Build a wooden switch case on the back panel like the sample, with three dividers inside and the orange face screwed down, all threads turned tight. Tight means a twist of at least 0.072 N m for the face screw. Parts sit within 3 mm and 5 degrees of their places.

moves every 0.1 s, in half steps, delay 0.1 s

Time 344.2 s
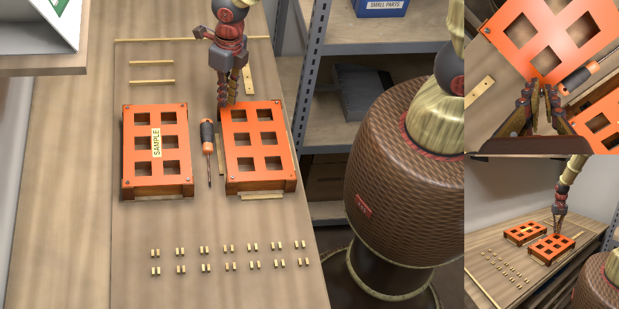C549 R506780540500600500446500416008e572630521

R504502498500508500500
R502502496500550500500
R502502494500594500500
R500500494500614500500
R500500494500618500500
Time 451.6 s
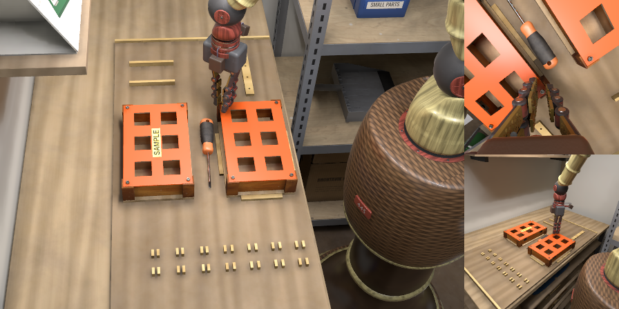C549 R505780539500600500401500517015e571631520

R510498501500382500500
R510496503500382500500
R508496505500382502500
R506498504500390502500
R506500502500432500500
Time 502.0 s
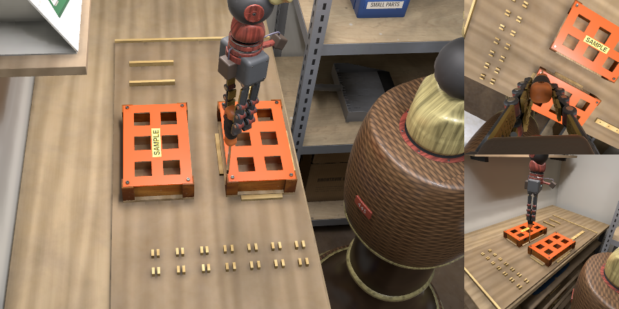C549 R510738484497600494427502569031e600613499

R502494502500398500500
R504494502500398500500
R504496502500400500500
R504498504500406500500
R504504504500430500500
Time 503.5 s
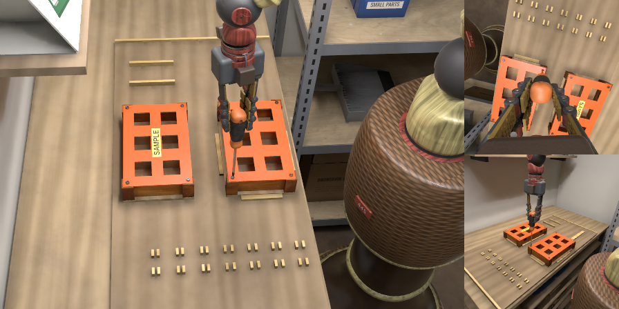C549 R510741485504600495408501462031e595615499

R502504500
R504504500500508500500
R508504501500546500500
R510504503500588500500
R512506501498608500500
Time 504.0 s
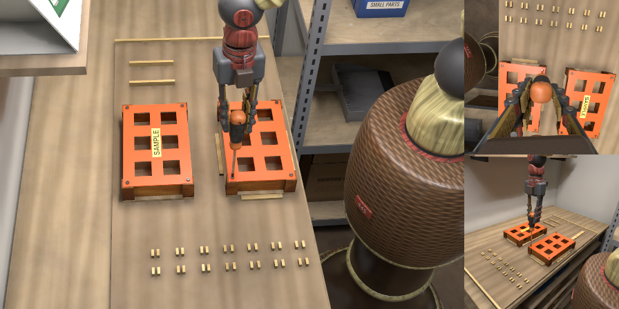C549 R511742485501600494400501495031e597614499

R512506499498612500500
R510506497500612500500
R508506497498604498500
R506506498498566500500
hold
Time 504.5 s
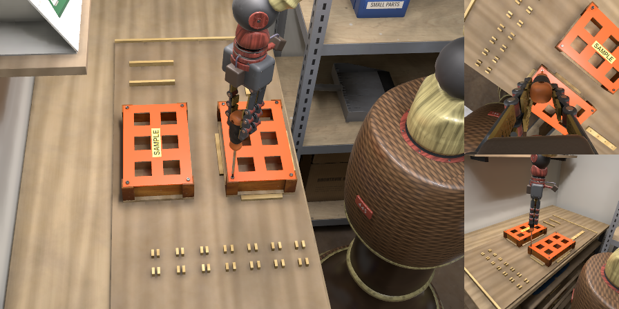C549 R513742484496600495434501575031e601613499

hold
hold
R504504498500548500500
R506504494500594500500
R506504492500610500500
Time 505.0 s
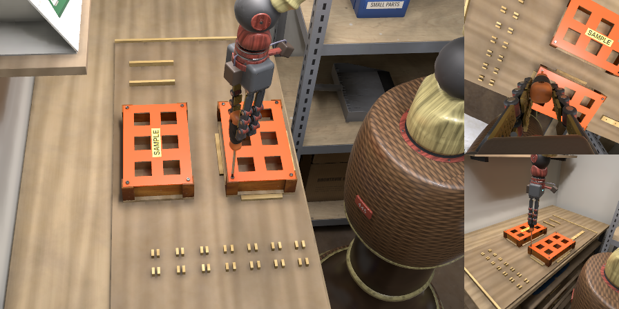C549 R513742483495600497464501593031e602613499

R506504494498604502500
R504504498498566502500
R502502500498524500500
hold
hold
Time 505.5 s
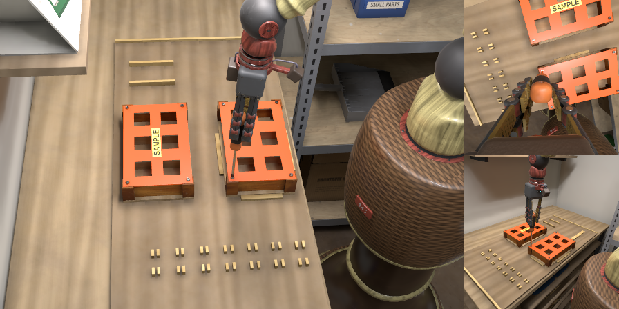C549 R513742482493600500513501599031e602613498

R502502498498548500500
R502502496498586500500
R502502496500564500500
R502502500500524500500
R502502502498506500500
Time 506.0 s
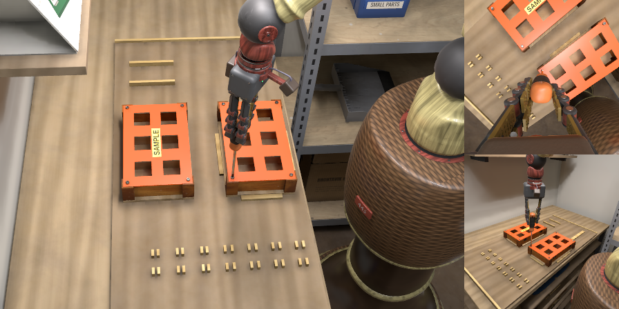C549 R513742481494600503551501586031e602613497

hold
hold
R504492502500498500500
R504482502500494500500
R504482502
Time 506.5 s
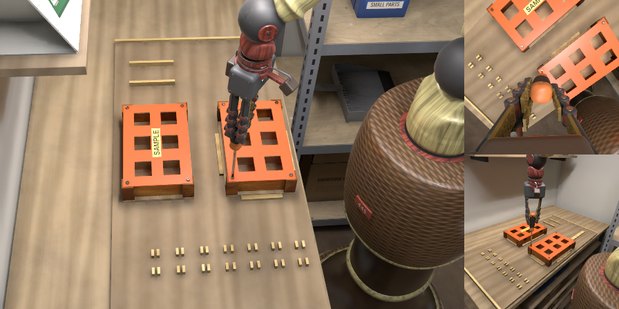C549 R513741481494600502550501587031e603613498

hold
R502496502
hold
R502496504500496500500
R507494518500476500500
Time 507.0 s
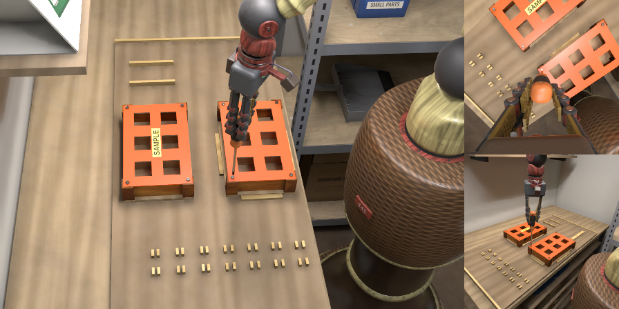C549 R513740482494600502547501589031e603612498

R514490535498452500500
R523486552498430500500
R526484564500416500500
R526486566502410500500
R524488564502406500500
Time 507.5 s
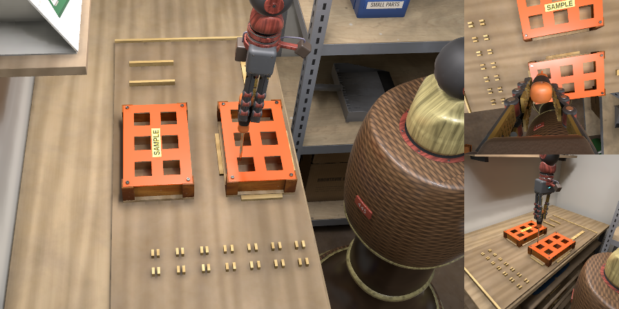C549 R519737495493600497485502599031e611611502

R524492566502404498500
R526492570502406498500
R527492574502404500500
R529494574502402500500
R531496574502400500500
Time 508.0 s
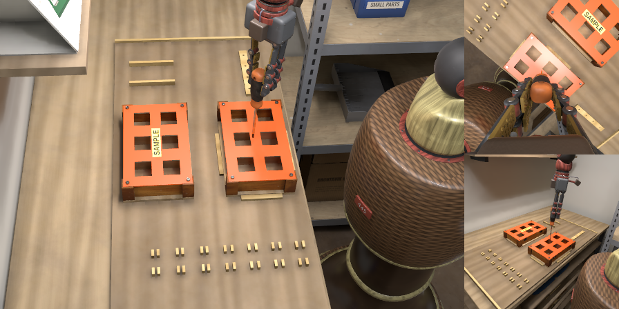C549 R525736515498600493413502549031e614610505

R529498574502398500500
R529500574502396498500
R529500576502394498500
R529500576502396500500
R529500574502400500500
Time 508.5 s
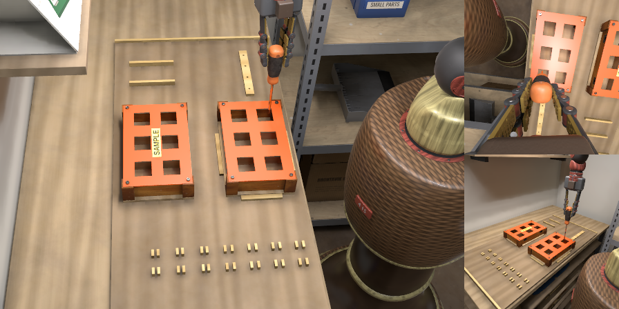C549 R534737537504600495415501447031e613611508

R526504564502412500500
R517512543502438500500
R511514523502464500500
R506508506
R504500500
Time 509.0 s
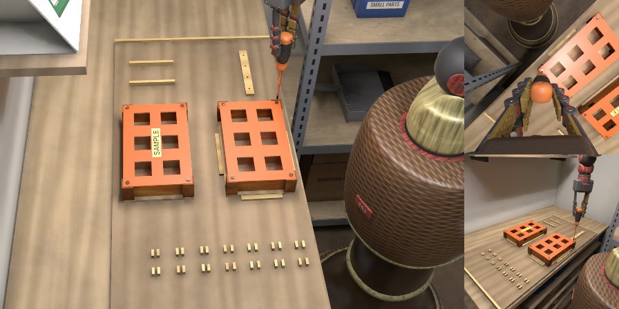C549 R537740545506600498443501418031e611611511

hold
R504494500500500500500
R504498500
R502502500
R502506498
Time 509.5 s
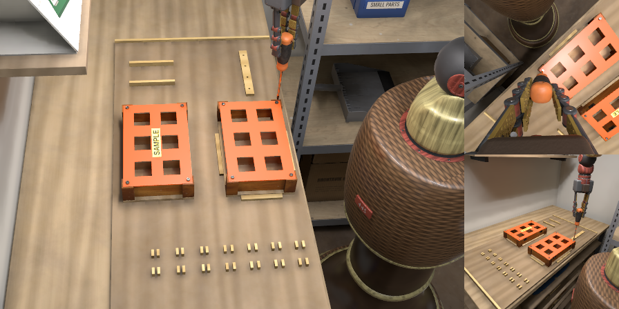C549 R537740546506600498443502418031e611611511

R502506498
R504506498
R504504500
R506502500500516498500
R508504503502558498500
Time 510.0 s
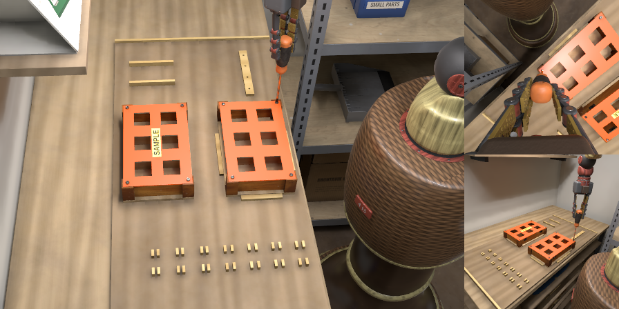C549 R537742546505600497439501421031e610612511

R510504505502594498500
R512504505500608498500
R514504503500610498500
R514504499502610498500
R512504497502610498500
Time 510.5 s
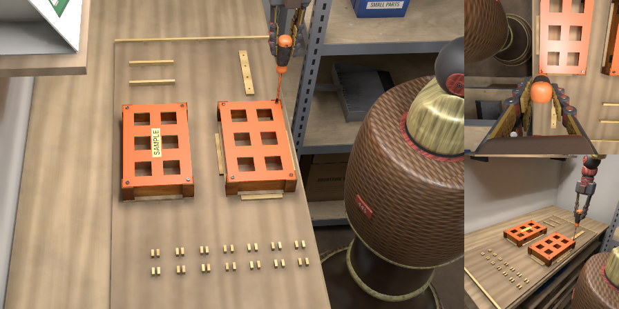C549 R539742547501600494400501505031e613611511

R512504495500610498500
R512504495500610498500
R510504493500610500500
R510504493500610500500
R507504490498610500500
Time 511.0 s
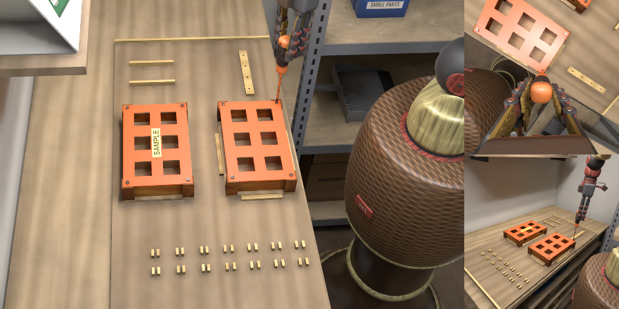C549 R541742545495600497462501593031e618611508

R505504490498610500500
R505504492498610500500
R503504492498610502500
R501504492500608502500
R499504492500606502500
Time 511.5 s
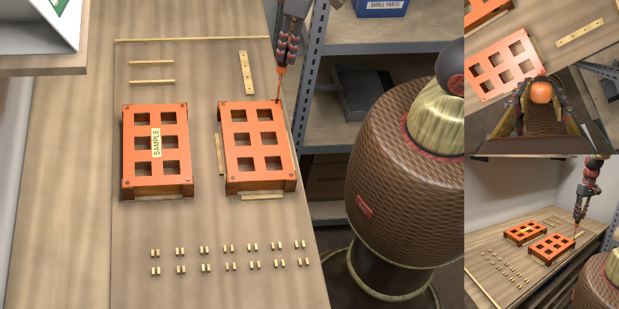C549 R541742543494600503551501586031e621610506

R496504496500608502500
R496504498498610502500
R494502498500610502500
R496502498500596502500
R500502500500556502500
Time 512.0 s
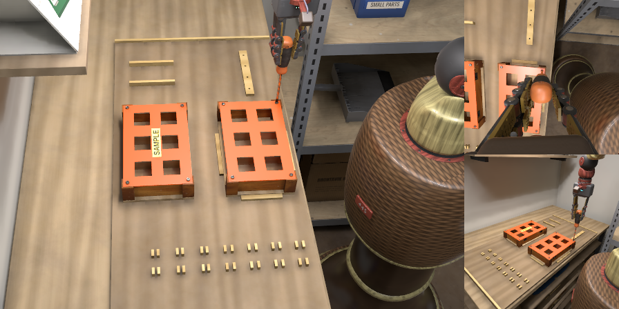C549 R539742542499600507600501501031e618610507

hold
hold
R502502500
R500502500500514500500
R498502500500556500500
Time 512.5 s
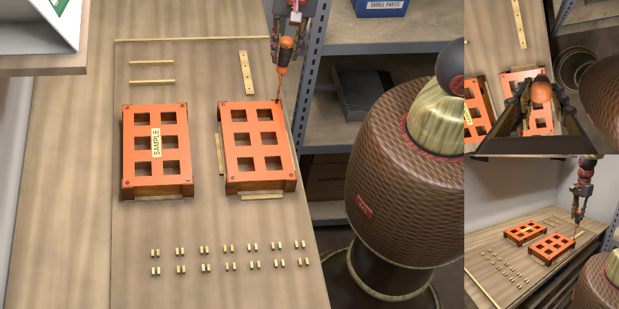C549 R539742542499600506600502494031e618610507

R496502502500580500500
R498502502500554500500
hold
hold
R502502502502532502500
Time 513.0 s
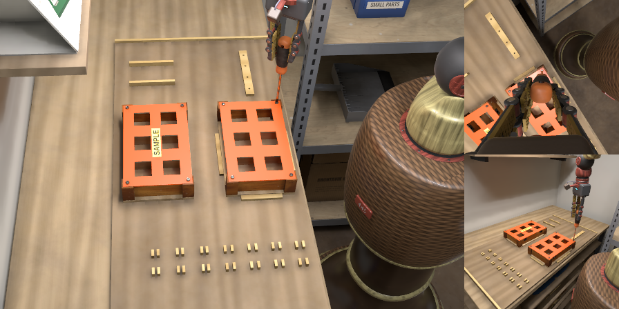C549 R538742542502600506589501455031e615611508

R500502502502558502500
R500502502502544500500
hold
hold
hold
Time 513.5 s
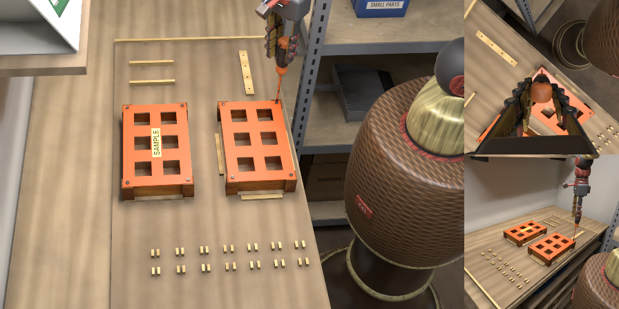C549 R537742542503600506576501435031e614611508

R504490500500498502500
R504482500500494500500
R502482500
hold
hold
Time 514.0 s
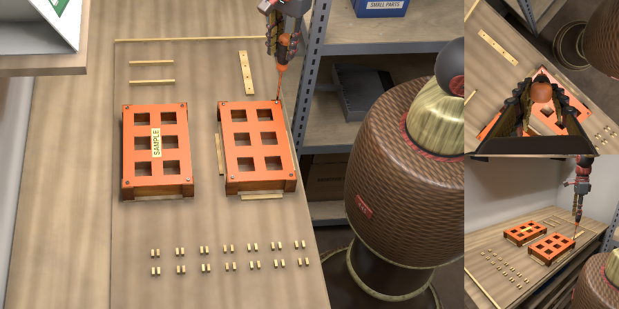C549 R537740542503600506577501437031e615611508

R504496500
hold
hold
hold
R504496498
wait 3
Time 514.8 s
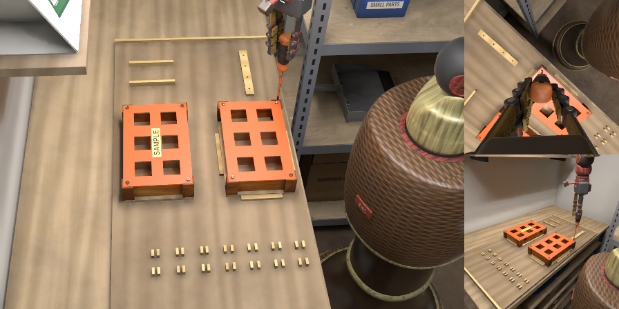C549 R538740542503600506577501437031e616611507

R483494489492488507500
R458494473481476513500
R435492458469464516500
R415492446461454520500
R406496442455450519500
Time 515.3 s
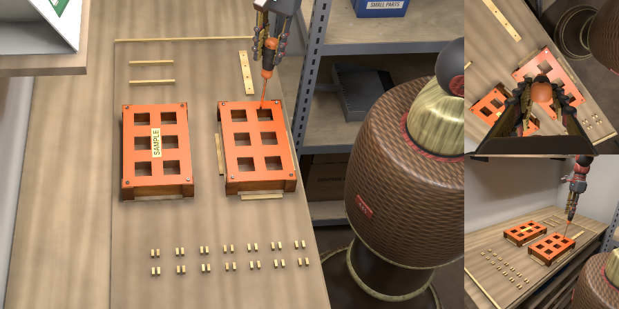C549 R524739534493599485591500458031e609612511

R404502442453450517500
R406520442453450511500
R413536444455454507500
R431550453460460505500
R452556465468468504500
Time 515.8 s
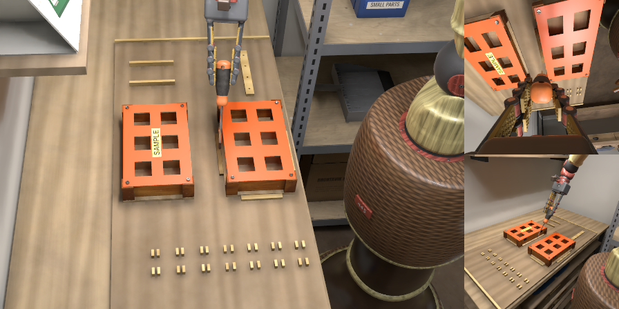C549 R498748519503582443600499505031e577626525

R475556476480482503500
R489556487
R500556496500500502500
R502558502506500502500
R499552516518500503500
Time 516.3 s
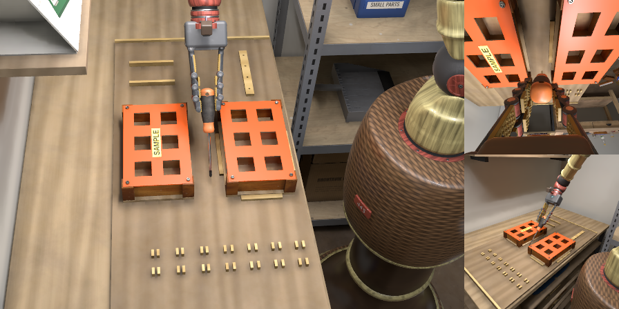C549 R496763517506580440600500510031e564637530

R498542528530500504500
R500538530538500504500
R502538528540500505500
R500538526538500504500
R501540522538500504500
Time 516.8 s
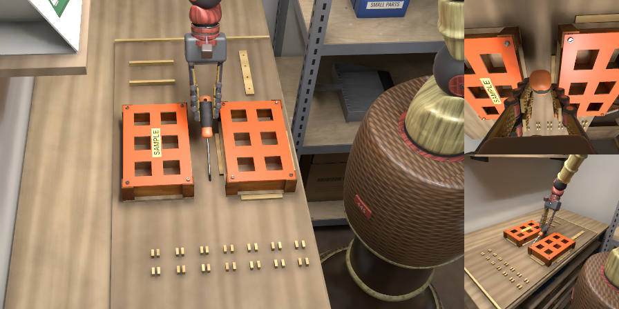C549 R495775525503594466600500510032e564636525

R501538520536500504500
R501536514532500504500
R501530510528500504500
R502526506524500504500
R502524504518500503500
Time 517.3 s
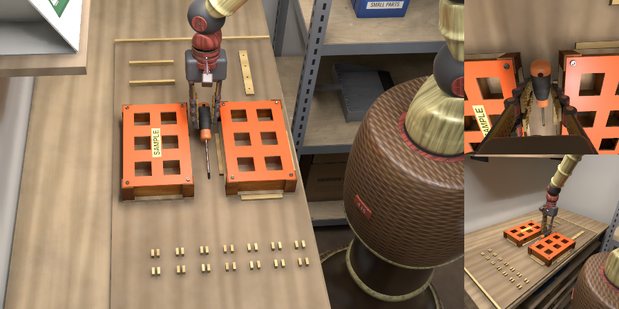C549 R494785529500600492600501510032e562637519

R502526504514500501500
R504526504510500501500
R502524504
R504512502
R504504500502500500500
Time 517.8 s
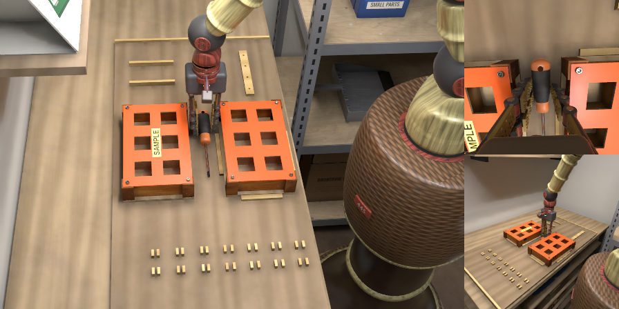C549 R494791530500600499600501510031e559640518

hold
hold
R504502500
R504500500500500500510
R504500500500500500507
hold
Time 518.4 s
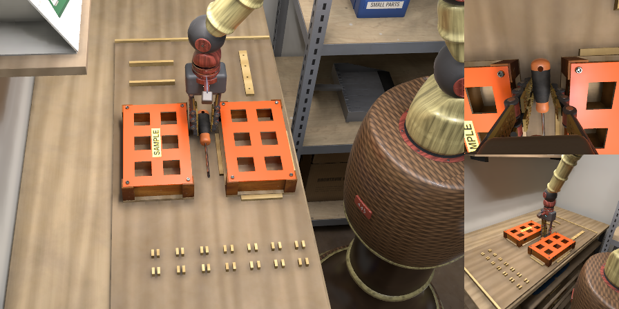C549 R494792530500600500600500510032e559640517

hold
R502490500
R502470498
R502448498
R502434498
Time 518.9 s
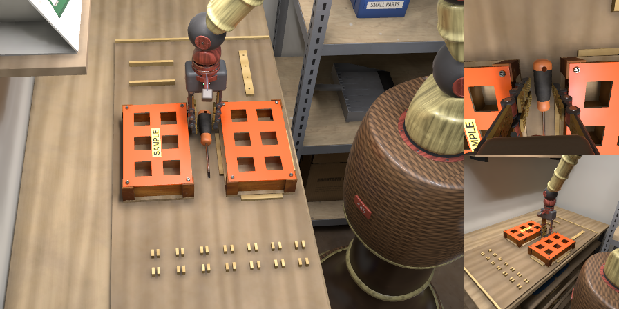C549 R494785530499600500600501510038e562637517

R504430500500500500540
R504426500500500500540
R502420500500500500540
R502414498500500500540
R502412498500500500538
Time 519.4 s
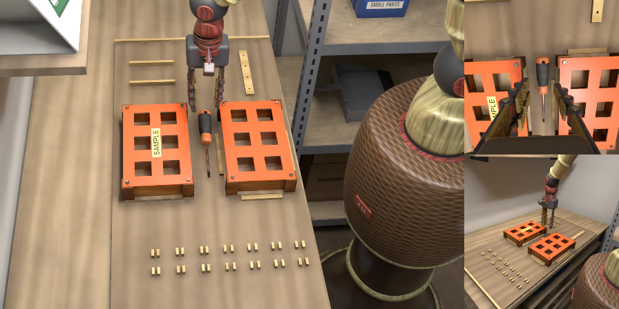C549 R494766530499600500600501510049e573627514

R504426500
R502444500
R502470500
R502488498
hold
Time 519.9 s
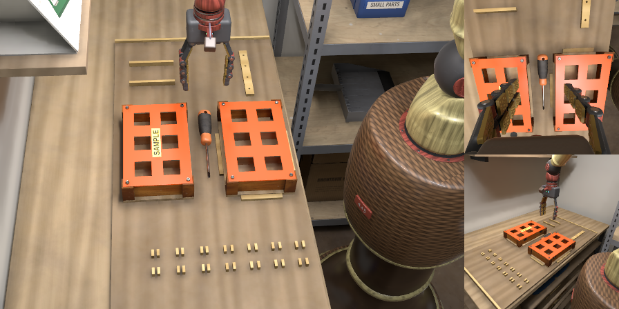C549 R494754530499600500600501510080e578623513

hold
hold
hold
hold
hold
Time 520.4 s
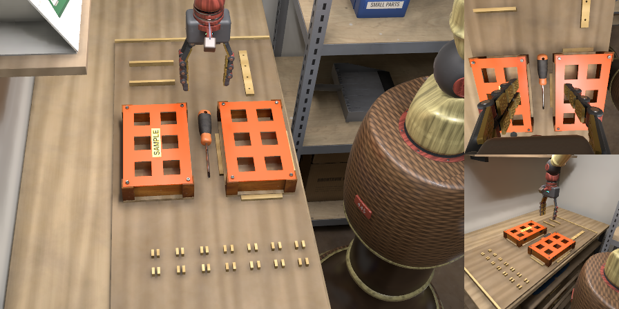C549 R494754530499600500600501510080e578623513

hold
hold
hold
hold
hold
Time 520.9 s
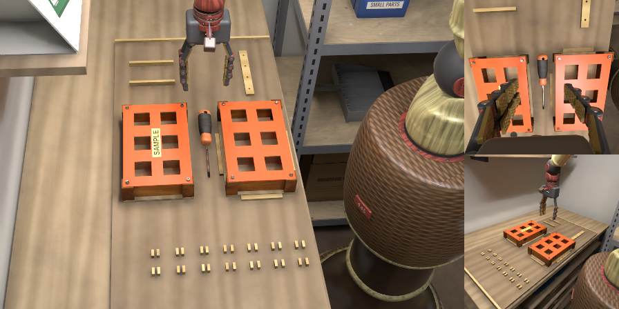C549 R494754530499600500600501510080e578623513

done
